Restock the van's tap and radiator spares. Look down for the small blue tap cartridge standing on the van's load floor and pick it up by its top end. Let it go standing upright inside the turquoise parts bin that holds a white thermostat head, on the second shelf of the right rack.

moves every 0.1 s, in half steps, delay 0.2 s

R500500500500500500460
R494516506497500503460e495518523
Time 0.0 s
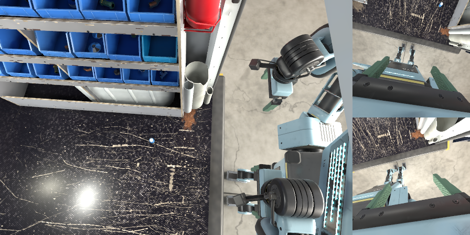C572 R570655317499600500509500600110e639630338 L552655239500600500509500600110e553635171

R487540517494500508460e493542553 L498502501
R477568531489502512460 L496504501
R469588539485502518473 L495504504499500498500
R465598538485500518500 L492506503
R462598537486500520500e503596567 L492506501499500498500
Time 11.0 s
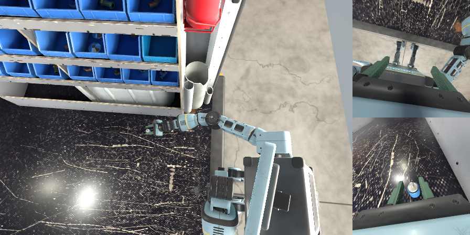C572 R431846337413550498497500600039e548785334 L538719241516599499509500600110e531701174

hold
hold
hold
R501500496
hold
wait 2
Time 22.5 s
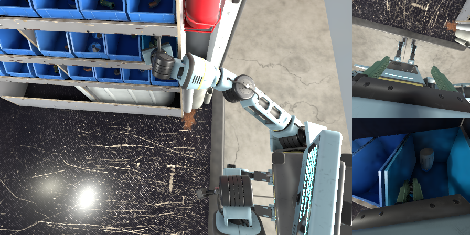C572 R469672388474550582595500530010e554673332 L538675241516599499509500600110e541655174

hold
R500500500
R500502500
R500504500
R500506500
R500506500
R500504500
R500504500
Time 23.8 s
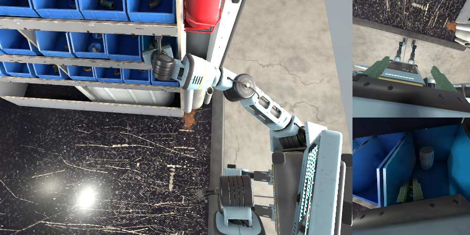C572 R469674388473550582595501530010e555674333 L538675240516599499509500600110e541655174

hold
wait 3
R500500500500500500512
hold
hold
hold
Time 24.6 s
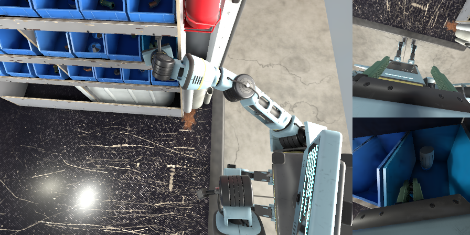C572 R469674388474550582595500530019e554673333 L538675240516599499509500600110e541655174

hold
R503494490
R508484476
R516472456
R521462440
R525450427
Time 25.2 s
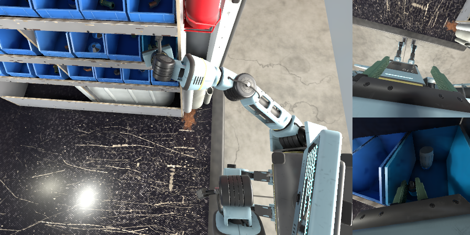C572 R469672386473550582595500530022e555672333 L538675241516599499509500600110e541655174

R531440425
R532440435
R531448449
R519468470
R507488491
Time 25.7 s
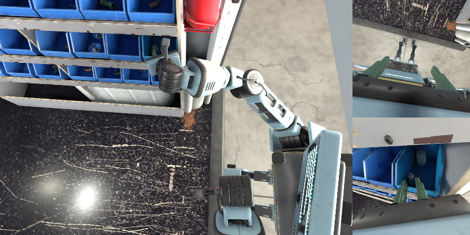C572 R477657367473550582595500531022e560663332 L538675240516599499509500600110e541655174

R500500500
hold
hold
hold
hold
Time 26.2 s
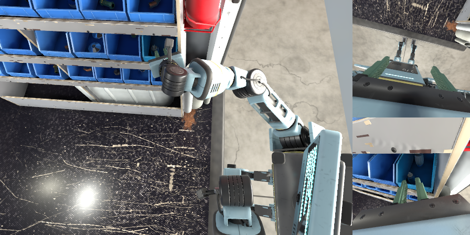C572 R479654364473550582595500531022e561662332 L538675241516599499509500600110e541655174

hold
hold
hold
hold
hold
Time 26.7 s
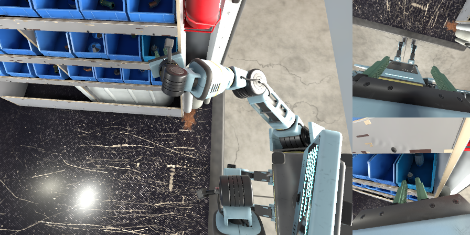C572 R479655364473550582595500531022e561662331 L538675240516599499509500600110e541655174

hold
hold
hold
hold
hold
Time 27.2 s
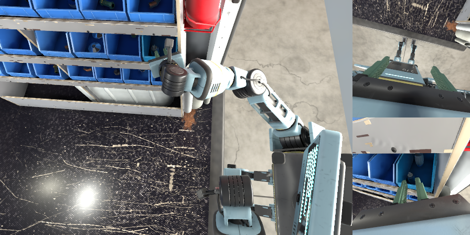C572 R479654364473550582595500531022e561662331 L538675240516599499509500600110e541655174

done
